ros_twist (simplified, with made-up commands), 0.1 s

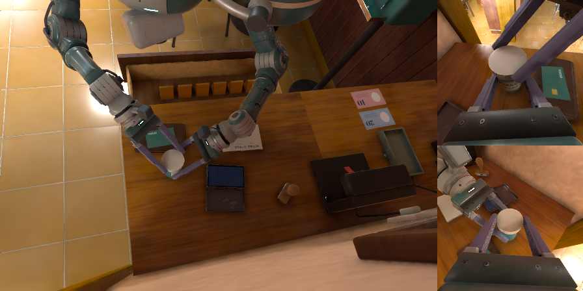R 416 155 992, 35 75 -56, 91 -42 0, 58. L 419 157 937, 52 -65 -55, -78 -62 1, 51. Camera 630 211 1667, -39 7 -92, -21 96 17

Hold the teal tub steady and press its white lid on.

right_twist: {linear: {x: 0.000, y: 0.000, z: 0.000}, angular: {x: 0.00, y: 0.00, z: 0.00}}
right_gripper: {position: 0.052}
left_twist: {linear: {x: 0.000, y: 0.000, z: 0.000}, angular: {x: 0.00, y: 0.00, z: 0.00}}
left_gripper: {position: 0.064}
